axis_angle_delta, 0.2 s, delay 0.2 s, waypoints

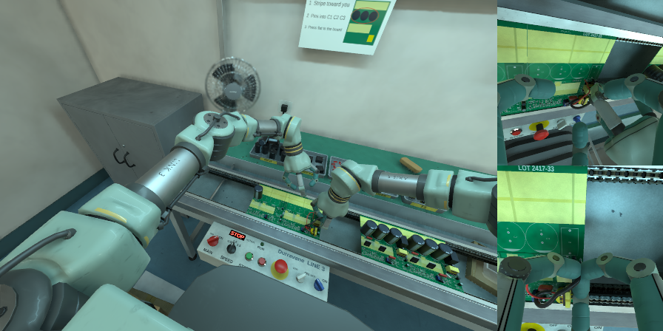R 545 -49 91, 7 3 -100, -46 -89 -6, 0, tips 0 -7 132, 5 5 133, -6 5 132. L 595 42 157, -20 -44 -88, 71 -68 18, 55, tips 0 35 136, 31 -18 137, -31 -18 137. Base. Head 22 42. Camera 105 75 684, 68 26 -68, 38 -93 3

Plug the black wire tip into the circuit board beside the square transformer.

right position: -0.3 -0.1 -0.1; gripper: 3.1; thumb: 0.0 2.5 -2.3; index: -2.9 -1.8 -3.9; middle: 2.9 -1.8 -3.6
left position: 0.0 0.0 0.0; gripper: 5.5; thumb: 0.0 0.0 0.0; index: 0.0 0.0 0.0; middle: 0.0 0.0 0.0
base: 0.0 0.0 0.0
head: -0.1 0.0
